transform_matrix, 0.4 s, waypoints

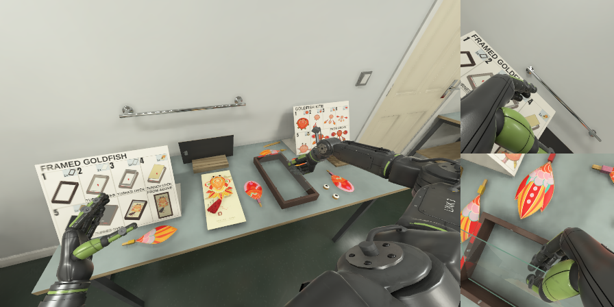R 467 -586 89, 59 51 -63, -3 -77 -64, 2, tips 16 37 123, 21 55 126, 4 53 125, -12 50 121, -27 51 109. L 423 106 255, 47 -88 10, -83 -48 -29, 96, tips 15 12 123, 21 -106 124, 4 -106 125, -13 -107 122, -28 -104 102. Base. Camera 97 -44 602, 70 -37 -60, -47 -88 0
right matrix: 0.806 -0.027 0.592 0.467 -0.397 -0.766 0.505 -0.586 0.439 -0.642 -0.628 0.089; gripper: 0.002; thumb: 0.016 0.037 0.123; index: 0.021 0.055 0.126; middle: 0.004 0.053 0.125; ring: -0.012 0.050 0.121; little: -0.027 0.051 0.109
left matrix: -0.303 -0.828 0.471 0.423 -0.055 -0.478 -0.876 0.106 0.951 -0.291 0.099 0.255; gripper: 0.096; thumb: 0.015 0.012 0.123; index: 0.021 -0.106 0.124; middle: 0.004 -0.106 0.125; ring: -0.013 -0.107 0.122; little: -0.028 -0.104 0.102
base: 0.000 0.000 0.000

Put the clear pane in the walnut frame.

right matrix: 0.818 -0.042 0.574 0.468 -0.346 -0.834 0.430 -0.585 0.461 -0.550 -0.696 0.093; gripper: 0.029; thumb: 0.015 0.026 0.124; index: 0.020 0.074 0.124; middle: 0.004 0.068 0.125; ring: -0.012 0.067 0.121; little: -0.028 0.070 0.110
left matrix: -0.303 -0.828 0.471 0.422 -0.055 -0.478 -0.876 0.106 0.951 -0.292 0.100 0.255
